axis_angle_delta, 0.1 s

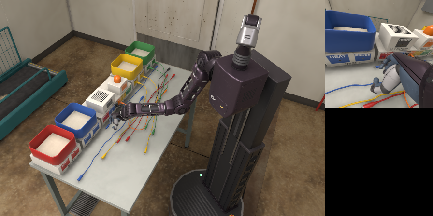R 500 -382 76, 44 9 -90, 1 -100 -9, 16, tips 14 19 91, 14 59 92, 5 37 62, -8 34 56, -18 33 50. Base. Camera 791 651 1262, -36 -61 -70, -88 48 4

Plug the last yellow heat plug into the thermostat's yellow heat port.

position: 3.6 4.2 -0.4; rotation: -0.12 -0.10 0.99 13.2; thumb: 0.0 0.0 0.0; index: 0.0 0.1 0.0; middle: 0.0 0.0 0.0; ring: 0.0 0.0 0.0; little: 0.1 0.0 -0.1
base: 0.0 0.0 0.0
